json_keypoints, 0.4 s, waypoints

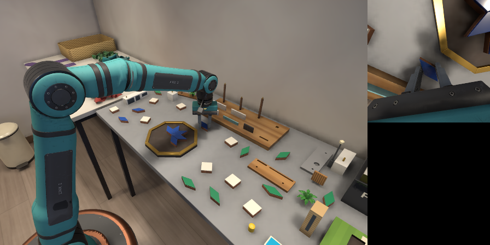R 735 230 22, 0 0 -100, -92 40 0, 33. Base. Camera 387 -508 637, 25 77 -59, 94 -35 -5
{"arm": {"points": [735.9, 230.3, 142.1, 759.7, 219.2, 22.0, 711.1, 240.6, 22.2]}, "base": [0.0, 0.0, 0.000]}

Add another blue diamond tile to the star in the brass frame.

{"arm": {"points": [731.3, 228.1, 154.5, 751.2, 218.5, 34.4, 711.0, 238.8, 34.5]}, "base": [0.4, -0.5, 0.000]}
